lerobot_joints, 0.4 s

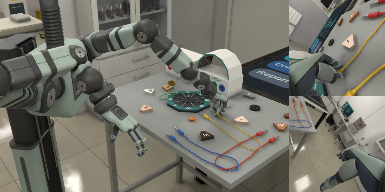R joints 170 61 41 144 79 -2 -2, 377 -304 200, 0 0 -100, 95 -30 0, 81, tips 13 -10 103, 18 89 104, 3 90 105, -11 90 102. L joints 116 -13 -6 76 19 -14 42, 637 233 13, -1 2 -100, -77 -64 -1, 9, tips 12 -26 105, 20 -45 106, 5 -50 105, -8 -34 55. Torso joints 708. Base. Camera 579 -1019 718, -19 87 -45, 98 19 -3
{"right_j1.pos": 169.9, "right_j2.pos": 61.2, "right_j3.pos": 41.4, "right_j4.pos": 144.0, "right_j5.pos": 79.5, "right_j6.pos": -2.4, "right_j7.pos": -1.8, "right_grip.pos": 100, "right_thumb_x.pos": 12.5, "right_thumb_y.pos": -10.3, "right_thumb_z.pos": 103.3, "right_index_x.pos": 17.7, "right_index_y.pos": 89.0, "right_index_z.pos": 104.3, "right_middle_x.pos": 3.3, "right_middle_y.pos": 89.6, "right_middle_z.pos": 105.3, "right_ring_x.pos": -10.5, "right_ring_y.pos": 89.9, "right_ring_z.pos": 102.2, "left_j1.pos": 115.6, "left_j2.pos": -12.8, "left_j3.pos": -5.6, "left_j4.pos": 76.4, "left_j5.pos": 19.1, "left_j6.pos": -14.2, "left_j7.pos": 41.9, "left_grip.pos": 11, "left_thumb_x.pos": 11.5, "left_thumb_y.pos": -26.4, "left_thumb_z.pos": 104.9, "left_index_x.pos": 20.4, "left_index_y.pos": -45.4, "left_index_z.pos": 105.8, "left_middle_x.pos": 5.3, "left_middle_y.pos": -49.7, "left_middle_z.pos": 105.4, "left_ring_x.pos": -8.2, "left_ring_y.pos": -34.0, "left_ring_z.pos": 55.3, "t1.pos": 708.3, "forward.pos": 0.0, "left.pos": 0.0, "turn_left.pos": 0.0}

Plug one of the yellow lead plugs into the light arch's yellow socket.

{"right_j1.pos": 170.1, "right_j2.pos": 61.3, "right_j3.pos": 41.4, "right_j4.pos": 144.0, "right_j5.pos": 79.6, "right_j6.pos": -2.4, "right_j7.pos": -1.8, "right_grip.pos": 100, "right_thumb_x.pos": 12.5, "right_thumb_y.pos": -10.3, "right_thumb_z.pos": 103.3, "right_index_x.pos": 17.8, "right_index_y.pos": 89.0, "right_index_z.pos": 104.3, "right_middle_x.pos": 3.3, "right_middle_y.pos": 89.6, "right_middle_z.pos": 105.3, "right_ring_x.pos": -10.6, "right_ring_y.pos": 89.9, "right_ring_z.pos": 102.2, "left_j1.pos": 116.7, "left_j2.pos": -12.8, "left_j3.pos": -5.5, "left_j4.pos": 77.4, "left_j5.pos": 19.0, "left_j6.pos": -14.2, "left_j7.pos": 41.7, "left_grip.pos": 0, "left_thumb_x.pos": 13.5, "left_thumb_y.pos": -40.6, "left_thumb_z.pos": 100.2, "left_index_x.pos": 18.4, "left_index_y.pos": -39.4, "left_index_z.pos": 102.8, "left_middle_x.pos": 5.3, "left_middle_y.pos": -42.7, "left_middle_z.pos": 102.4, "left_ring_x.pos": -8.2, "left_ring_y.pos": -34.0, "left_ring_z.pos": 52.3, "t1.pos": 708.2, "forward.pos": 0.1, "left.pos": 0.1, "turn_left.pos": 0.0}
